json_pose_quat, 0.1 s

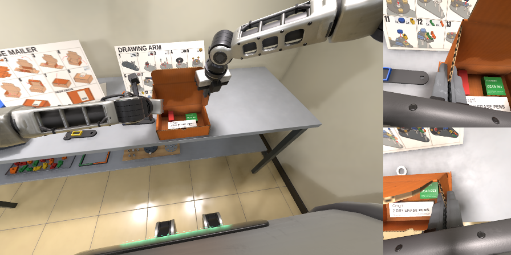R 536 -132 166, 36 3 -93, 16 -99 2, 2. L 532 85 142, 79 -12 -60, -16 -99 -2, 2. Base. Head -8 52. Camera 115 -11 492, 61 -9 -78, -14 -99 0
{"right": {"position": [0.536, -0.132, 0.166], "rotation": [0.002, -0.980, -0.080, -0.182], "gripper": 0.002}, "left": {"position": [0.532, 0.085, 0.142], "rotation": [0.026, 0.891, -0.079, 0.446], "gripper": 0.002}, "base": [0.000, 0.000, 0.000], "head": [-0.139, 0.902]}

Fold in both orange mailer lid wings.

{"right": {"position": [0.533, -0.126, 0.165], "rotation": [-0.001, -0.981, -0.001, -0.193], "gripper": 0.000}, "left": {"position": [0.530, 0.078, 0.140], "rotation": [0.001, 0.890, -0.004, 0.456], "gripper": 0.000}}
